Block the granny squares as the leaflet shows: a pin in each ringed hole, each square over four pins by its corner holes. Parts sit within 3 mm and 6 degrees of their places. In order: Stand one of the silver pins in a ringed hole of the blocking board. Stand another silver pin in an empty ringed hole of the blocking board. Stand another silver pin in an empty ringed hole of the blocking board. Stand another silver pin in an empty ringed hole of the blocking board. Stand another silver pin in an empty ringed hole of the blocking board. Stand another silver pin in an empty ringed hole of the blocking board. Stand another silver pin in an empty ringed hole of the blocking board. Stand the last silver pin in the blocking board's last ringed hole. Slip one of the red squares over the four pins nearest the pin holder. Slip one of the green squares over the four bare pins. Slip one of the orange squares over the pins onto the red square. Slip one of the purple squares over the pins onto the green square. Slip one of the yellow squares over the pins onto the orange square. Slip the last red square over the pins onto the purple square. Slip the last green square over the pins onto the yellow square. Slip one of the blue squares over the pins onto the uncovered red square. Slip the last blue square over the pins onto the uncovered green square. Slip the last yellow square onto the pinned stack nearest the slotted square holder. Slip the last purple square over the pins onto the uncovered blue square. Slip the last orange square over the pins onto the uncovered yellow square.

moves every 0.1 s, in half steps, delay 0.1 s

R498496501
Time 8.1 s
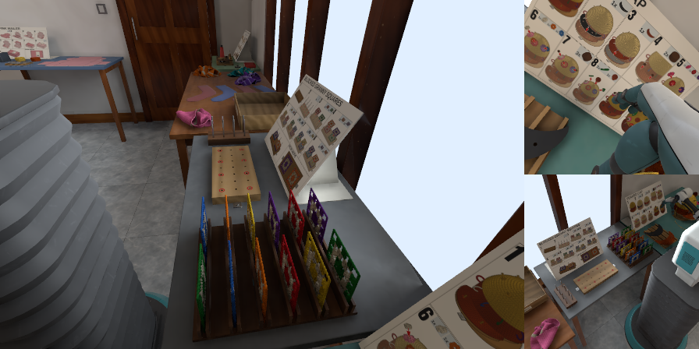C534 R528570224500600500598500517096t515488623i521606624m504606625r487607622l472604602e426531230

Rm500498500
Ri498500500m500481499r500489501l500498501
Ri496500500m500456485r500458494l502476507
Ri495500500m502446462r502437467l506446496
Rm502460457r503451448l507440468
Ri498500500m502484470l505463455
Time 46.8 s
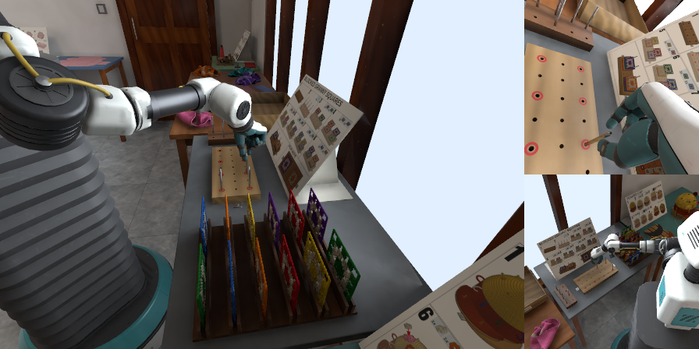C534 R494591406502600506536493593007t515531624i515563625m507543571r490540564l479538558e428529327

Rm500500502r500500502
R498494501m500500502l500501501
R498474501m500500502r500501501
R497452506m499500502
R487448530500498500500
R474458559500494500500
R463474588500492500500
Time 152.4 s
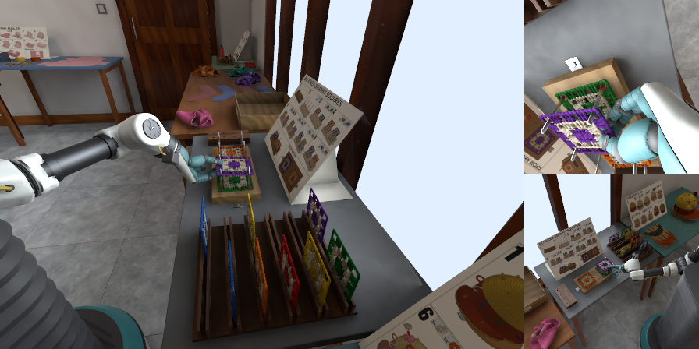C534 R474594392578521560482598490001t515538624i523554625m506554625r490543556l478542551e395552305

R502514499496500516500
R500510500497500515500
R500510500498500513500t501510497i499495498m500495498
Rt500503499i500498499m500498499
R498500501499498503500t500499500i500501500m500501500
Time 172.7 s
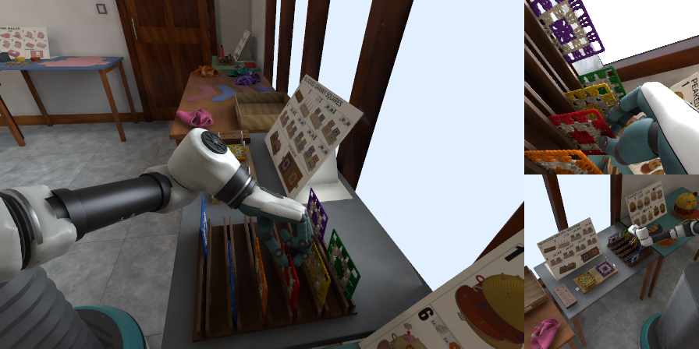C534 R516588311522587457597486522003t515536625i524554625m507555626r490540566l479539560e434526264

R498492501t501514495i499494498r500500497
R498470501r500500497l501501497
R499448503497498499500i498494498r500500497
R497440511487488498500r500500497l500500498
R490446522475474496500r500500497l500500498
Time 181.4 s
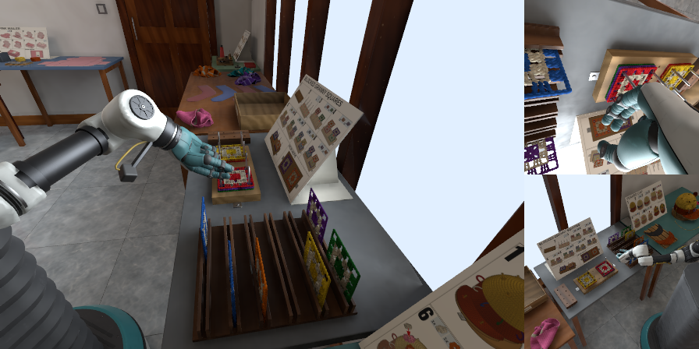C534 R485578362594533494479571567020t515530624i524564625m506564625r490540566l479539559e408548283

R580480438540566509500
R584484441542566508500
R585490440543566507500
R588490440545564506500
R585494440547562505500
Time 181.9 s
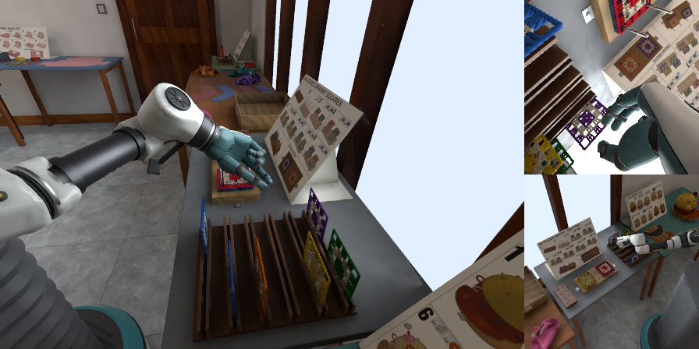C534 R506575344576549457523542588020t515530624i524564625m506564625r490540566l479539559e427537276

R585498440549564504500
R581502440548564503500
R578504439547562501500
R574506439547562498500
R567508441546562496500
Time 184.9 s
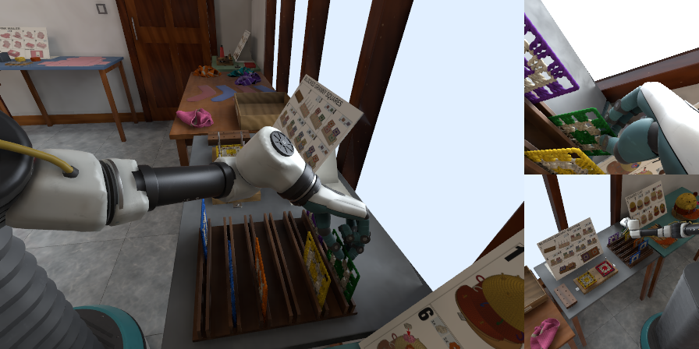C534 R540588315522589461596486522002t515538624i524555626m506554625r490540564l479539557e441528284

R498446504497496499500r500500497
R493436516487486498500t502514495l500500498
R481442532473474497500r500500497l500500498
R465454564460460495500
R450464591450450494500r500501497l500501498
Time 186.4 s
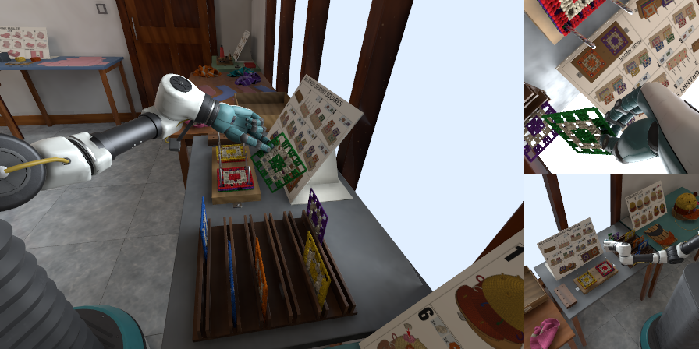C534 R505567374585526455531544584001t515538624i523555625m506554625r490542556l478542551e415545310

R419504597448448490500
R421508596447448491500
R423512595447446491500
R425514591447446491500
R431520588448446490500
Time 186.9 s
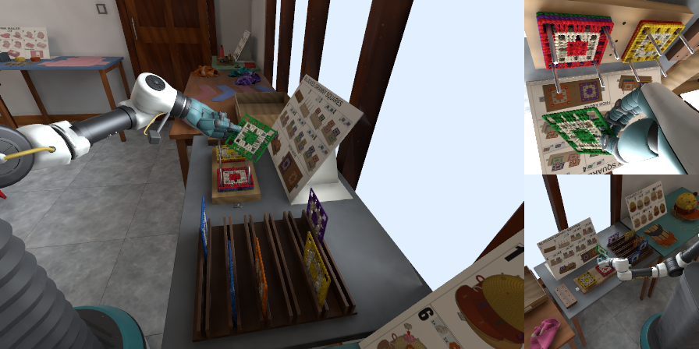C534 R487568398599507488503575566001t515538624i523555625m506554625r490542556l478542551e399547324

R433526589449446492500
R440532585448446493500
R447538581448446493500
R462542566452450493500
R473542553458454494500
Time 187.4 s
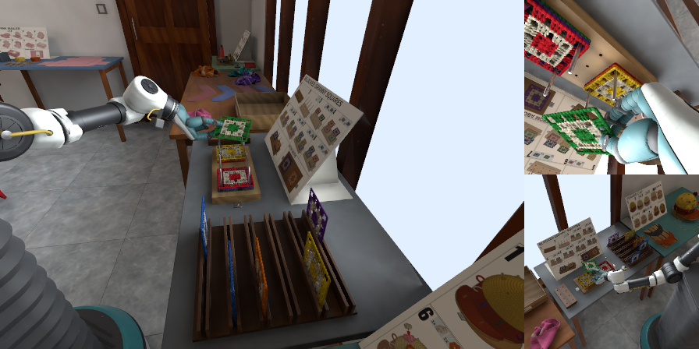C534 R470578424593505537488598516001t515538624i523555625m506554625r490542556l478542551e391542337

R484534532466464497500
R490524515476476498500
R495512503487488498500t500513495
R497502499
hold
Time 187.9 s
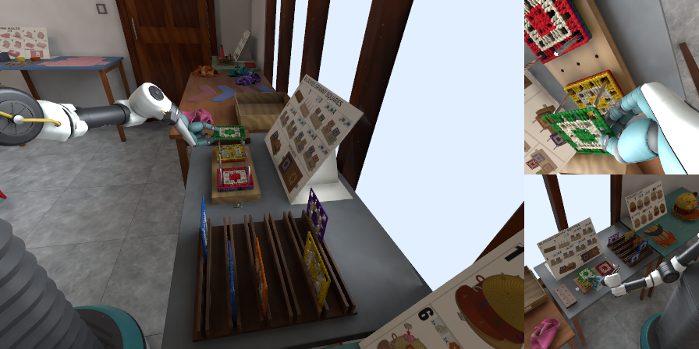C534 R467586431582513555490599491001t515538624i523555625m506554625r490542556l478542551e392538343

hold
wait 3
R498494497
hold
hold
hold
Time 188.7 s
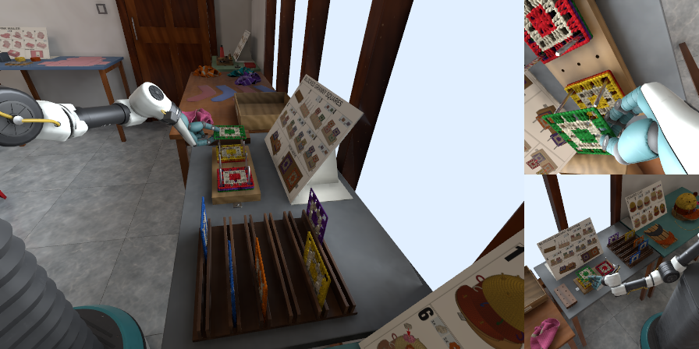C534 R467585431582513555490599491001t515538624i523555625m506554625r490542556l478542551e392539342

R500508500497500495500
R502518499495500491500
R500524500494500494500
R500524500497500502500
R497520499497500511500
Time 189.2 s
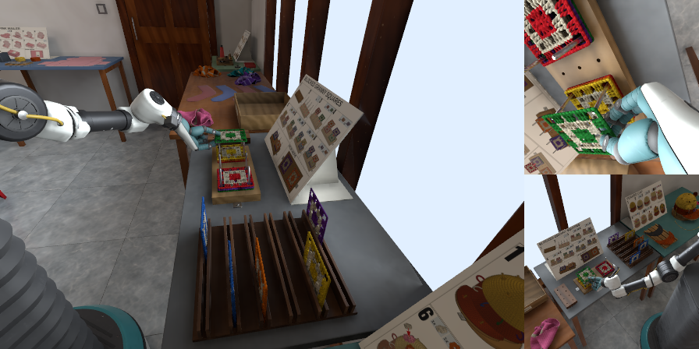C534 R467590431583512555493599488001t515538624i523555625m506554625r490542556l478542551e394537344

R497512499498498517500
R498506501498498520500
R500506500498500520500
R500504500497500518500
R500504500496500516500t500510497i500495498m500494497
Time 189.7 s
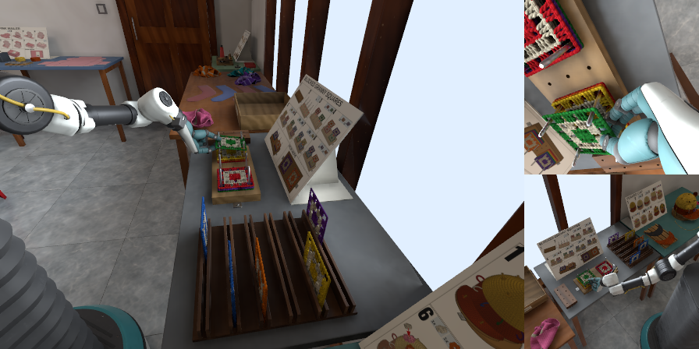C534 R467594431580524555480597486001t515538624i523555625m506554625r490542556l478542551e396535346

Rt500503499i500498499m500498499
Rt500499500i500501500m500501500
Rt500497500i500504500m500503500
Rt500497500i500504500m500504500
hold
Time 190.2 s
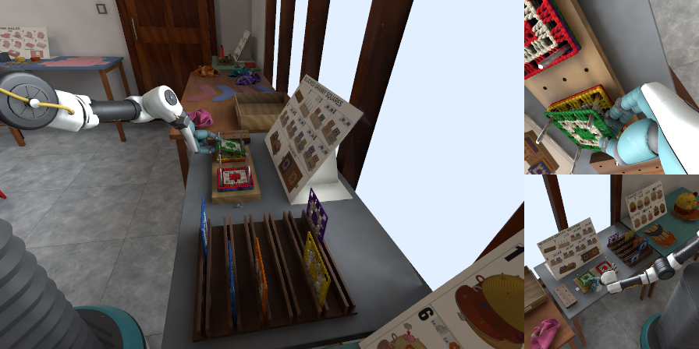C534 R468595432578531554473595484006t515535624i523557625m506556625r490542556l478542551e397534348

Rt500499500m500503500r500499502l500499501
Ri500501500r500499504l500498504
R497496499501500502500l500499503
R497498499499500510500m500501500r500499506l501499505
R495500499497500518500
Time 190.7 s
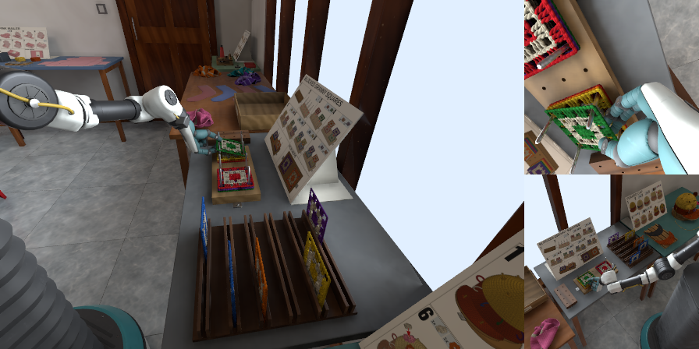C534 R467595432578531554472595485011t515534624i523560625m506560625r490541560l478540554e397534348

R490498499497500523500r500499504l501499504
R484500496497500523500r500500502l500500502
R481502495496500521500
R479502496497500515500l500500501
R482502497497500511500r500500501
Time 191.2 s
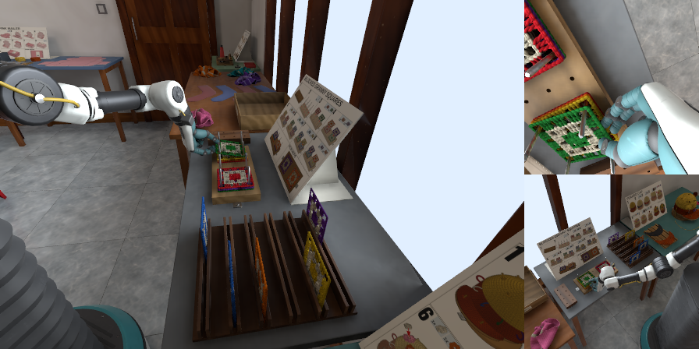C534 R464597431570548553455587482011t515534624i523560625m506560625r490540565l479540558e400532349

R485502497500500507500
hold
hold
R502496499
R504496500
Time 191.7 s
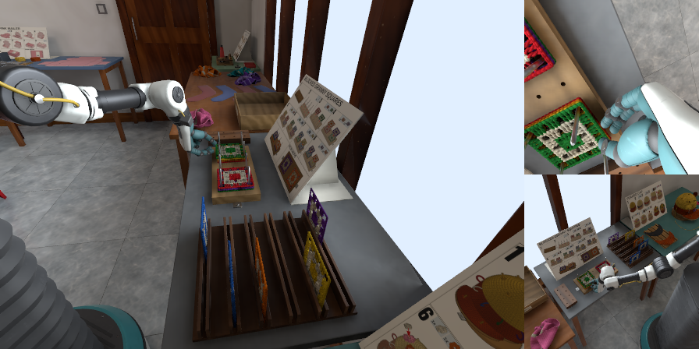C534 R462598431568551553451585481011t515534624i523560625m506560625r490540566l479539559e399532349

R504496500
R503496501
hold
hold
hold
R488482495503506501500
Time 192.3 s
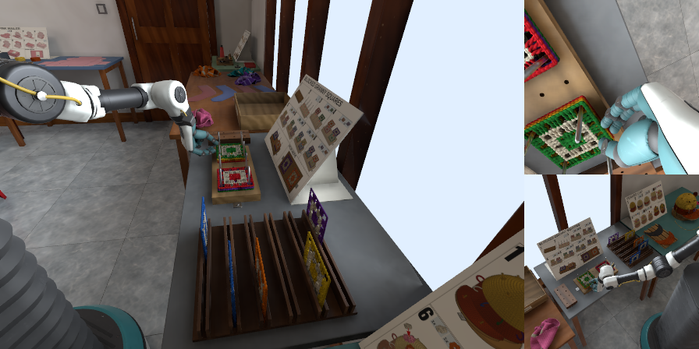C534 R463598431568551553451585482011t515534624i523560625m506560625r490540566l479539559e401531349

R481468488508516502500t500496500i500504500m500504500
R482458464519532505500
R491458440530548508500t500496500
R503458420535560510500
R513458410540564509500
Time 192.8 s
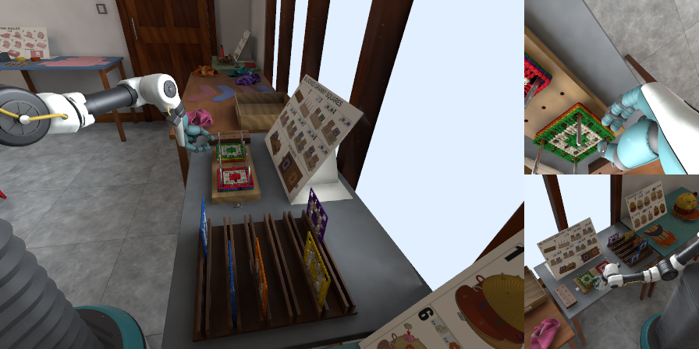C534 R461591424576547544446584503019t515530624i523564625m506564625r490540566l479539559e395540340

R520460403542566508500
R522464402542564508500
R527466402543564507500
R529468402543566507500
R532470403545566506500
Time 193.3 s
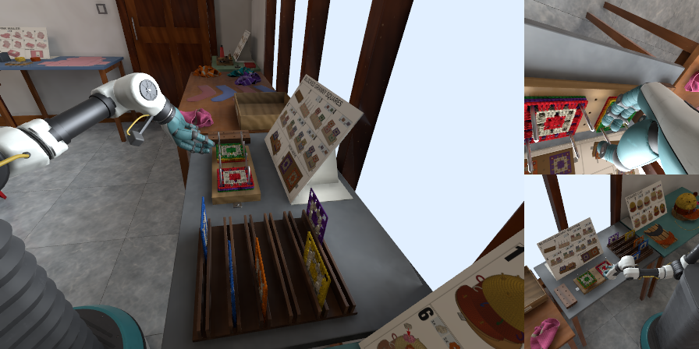C534 R466581398589545512458567561020t515529624i523564625m506564625r490540566l479539559e392550316

R534474402544564505500
R534478402543564503500
R536480401541566504500
R536484401541566504500
R536486399541568504500
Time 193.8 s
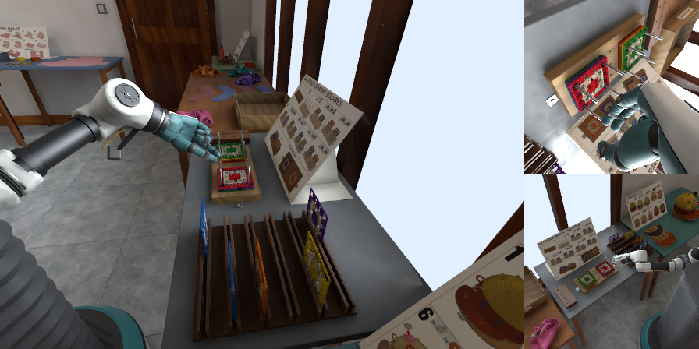C534 R474576374585550483496538592020t515529624i523564625m506564625r490540566l479539559e397552293

R536490394540568502500
R535494392539568503500
R535500388539568503500
R536502385539570503500
R534506379538570506500
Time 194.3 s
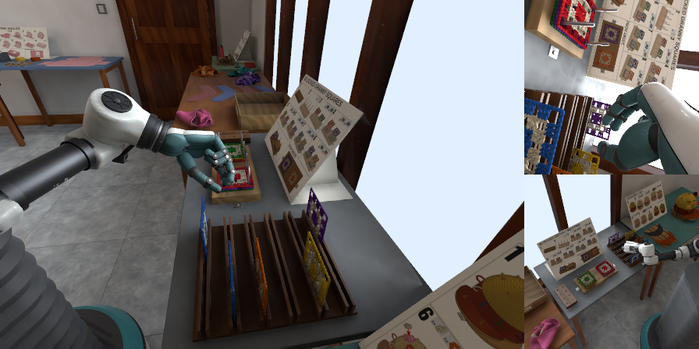C534 R483575346565564458551505586020t515529624i523564625m506564625r490540566l479539559e410545271

R532508378536568507500
R527512386534564508500
R520512399530558508500
R513510426522544506500
R507506457514530504500
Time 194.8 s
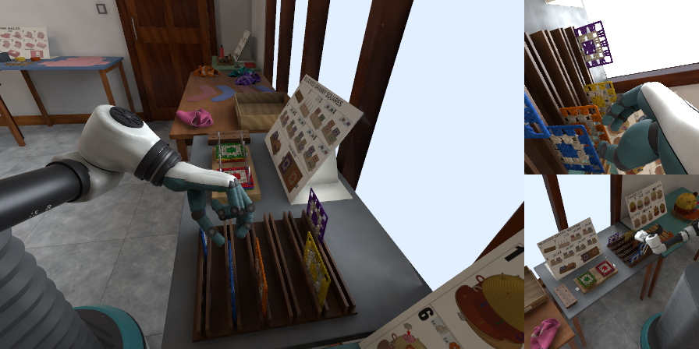C534 R490579313531584455592486537020t515529624i523564625m506564625r490540566l479539559e430521251

R502502480506516503500
R500500496
hold
hold
hold
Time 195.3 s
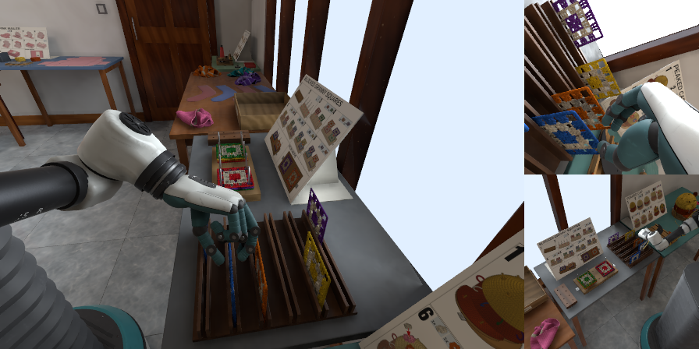C534 R491580307523587457596486523020t515529624i523564625m506564625r490540566l479539559e435513249

hold
R499498503
R500500504
hold
R498498504
hold
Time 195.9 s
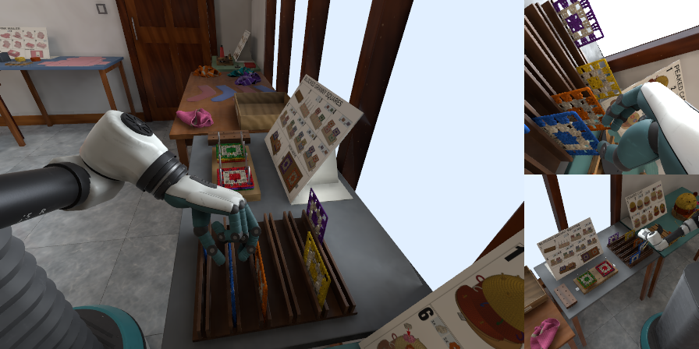C534 R491580307523587457596486523020t515529624i523564625m506564625r490540566l479539559e435514249

hold
R498516501500504500500
R498532504t500501500
R498538504t501505499i500499500m500498499
R498530504t500505500i500497500m500495500
R499518503i500496500
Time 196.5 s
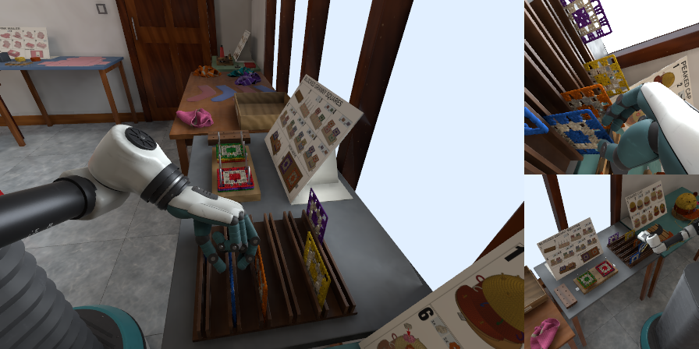C534 R491587307522587456597487522016t515532624i523563625m506563625r490540566l479539559e428523251

Rt500503500i500496500m500496500
Rt500504500i500496500m500495500
Ri500496500
Rt500503500i500496500m500495500
Rt500499500i500496500m500499500
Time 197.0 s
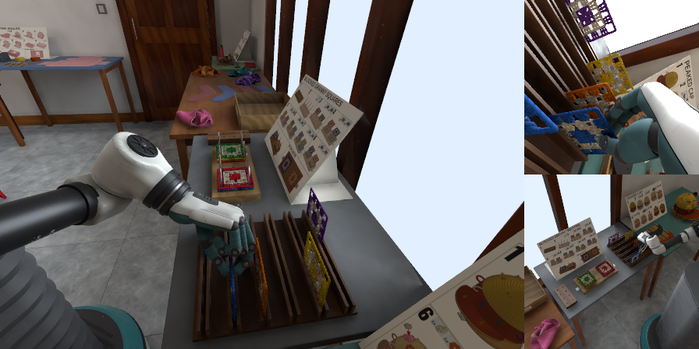C534 R491588307522587456597486522005t515537624i524557625m506556625r490540566l479539559e426525252

Ri500496500
Ri500495500m500501500
Rt501507498i500499499m500497499
Rt501513496i499498498m499494497r500500497l500500498
Rt502517494i498496497m499493496l501500497
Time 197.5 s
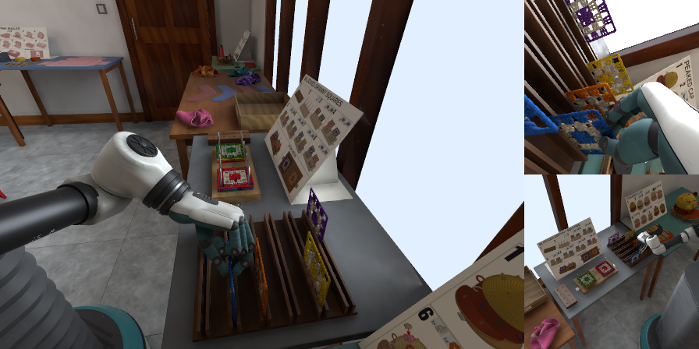C534 R491588307522587456597486522004t515535624i524553626m507555625r490540566l479539559e426525252

R498492501t501514495i498494497m499493497r500500497
R498470501500502500500t501513496r500500497l501501498
R499448503499500498500r500500497l500500498
R495442512487488498500i499494498r500500497l500500498
R491448521473474497500r500500497l500500498
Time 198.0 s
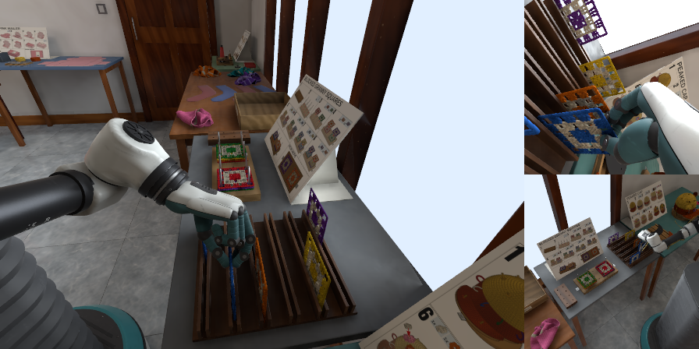C534 R491582307523587456596486522001t515538624i523554625m506554625r490540561l479540555e430520250

R485458538460462495500
R480470553454454492500r500501498l500501498
R476478567449450492500
R476484574447448491500
R477488580445448492500r499501498l500501499
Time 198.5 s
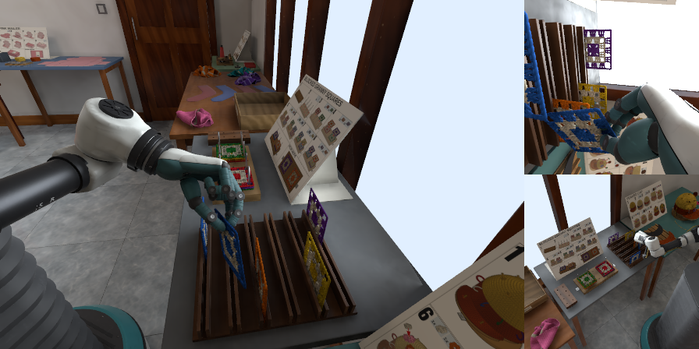C534 R488573316544568441583495555001t515538624i523555625m506554625r490541558l479541552e422532257

R476492583445448492500
R476494583448448493500
R477498585448446493500r500502499
R479500584447446491500
R480502583447446491500
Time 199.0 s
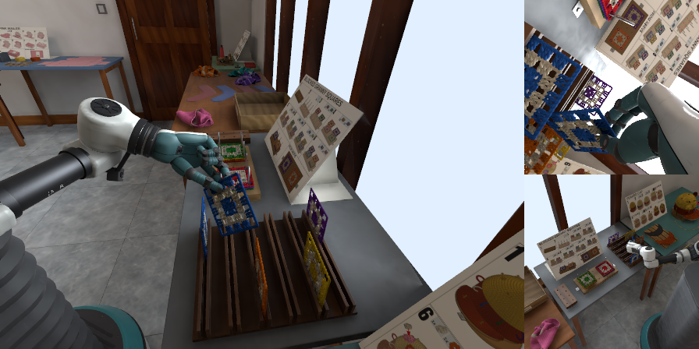C534 R483570340578532446547528584001t515538624i523555625m506554625r490543556l478542551e404548275

R480506583448446493500
R480508583448446493500
R481510580448446493500
R482512577448446493500
R484516576447446491500
